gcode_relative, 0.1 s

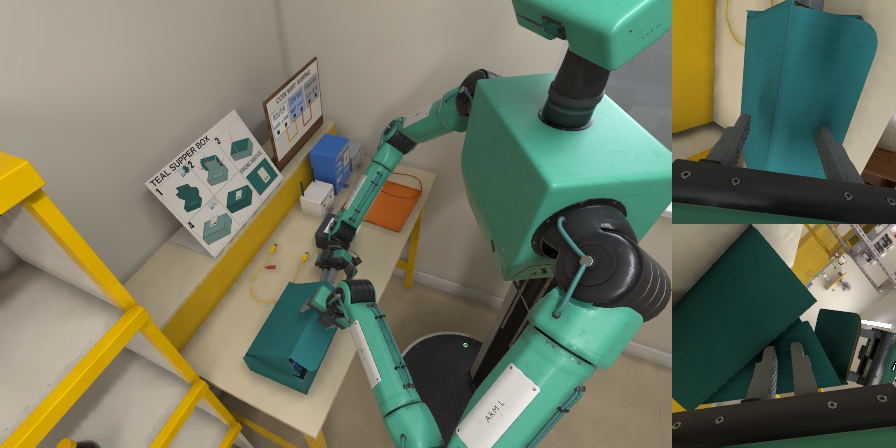R 499 -122 961, 34 93 -17, -76 38 53, 16. L 521 16 1038, 49 -27 -83, -73 39 -56, 70. Base. Camera 446 530 1931, 0 -69 -73, -100 7 -6

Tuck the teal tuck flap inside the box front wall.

T1 G91 G1 X-0.1 Y-0.3 Z-0.5
T2 G91 G1 X-0.4 Y0.0 Z0.2 A0.0 B0.0 C0.0 S70.1
